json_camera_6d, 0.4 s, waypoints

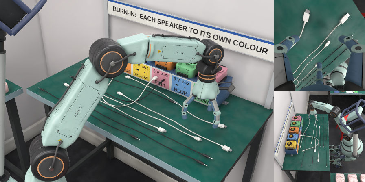R 244 92 1241, 1 89 46, -52 40 -76, 117, tips 0 -67 147, 57 33 147, -57 33 147. Base. Camera 828, 1 -84 -54
{"arm": {"position": [0.244, 0.092, 1.241], "rotation": [0.854, 0.235, -0.464, -0.520, 0.397, -0.756], "gripper": 0.117, "thumb": [0.000, -0.067, 0.147], "index": [0.057, 0.033, 0.147], "middle": [-0.057, 0.033, 0.147]}, "base": [0.000, 0.000, 0.000]}

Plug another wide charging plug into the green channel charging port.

{"arm": {"position": [0.265, 0.085, 1.258], "rotation": [0.931, -0.030, -0.363, -0.318, 0.415, -0.852], "gripper": 0.088, "thumb": [0.000, -0.057, 0.147], "index": [0.040, 0.023, 0.147], "middle": [-0.043, 0.025, 0.147]}, "base": [0.000, 0.000, 0.000]}
